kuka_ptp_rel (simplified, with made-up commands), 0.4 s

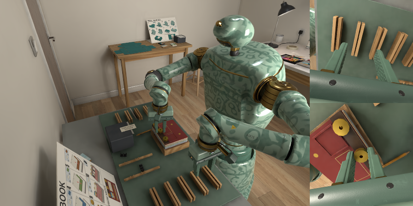R joints 89 10 -71 93 125 -135 -121, 503 -2 99, 0 0 -100, 94 -34 1, 24. L joints 111 63 -92 117 131 -112 1, 472 289 130, 0 0 -100, 100 0 0, 50. Torso joints 195. Base. Camera 799 627 699, -33 -77 -54, -91 41 -2

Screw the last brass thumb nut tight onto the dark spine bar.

R: PTP_REL {A1 -0.27, A2 -0.17, A3 0.06, A4 -0.29, A5 -0.40, A6 0.05, A7 -0.26}
R: GRIP(0.3)
